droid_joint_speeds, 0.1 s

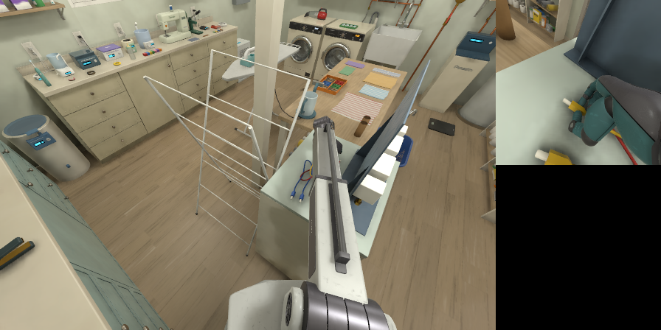R joints 14 83 299 -32 -80 113, 813 -295 904, 26 0 -97, -46 -88 -12, 0, tips 18 36 104, 19 62 104, 7 35 83, -8 30 74, -18 32 67. Torso joints 704. Base. Head 0 49. Camera 33 170 1681, 66 0 -75, 0 -100 0

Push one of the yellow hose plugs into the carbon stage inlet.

[-0.01, 0.10, -0.017, -0.03, -0.07, -0.03, 1.00, 0.000, 0.000, 0.000, 0.000, -0.018, -0.012, 0.000, -0.006, -0.010, -0.001, -0.006, -0.017, 0.004, -0.003, -0.012, 0.002, 0.000, 0.000, 0.00, 0.00, 0.00]
